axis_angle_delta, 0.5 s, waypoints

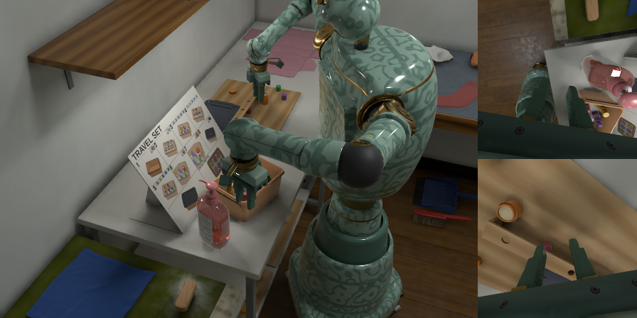R 271 -469 877, 0 1 -100, -27 96 1, 35. L 433 276 1036, -1 0 -100, 62 -78 -1, 28. Base. Camera 556 1162 1898, -10 -77 -63, -99 14 -2

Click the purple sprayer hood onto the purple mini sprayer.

right position: -9.7 -6.9 -1.9; rotation: -0.01 0.01 -1.00 19.4
left position: 0.0 0.0 0.0
base: 0.0 0.0 0.0
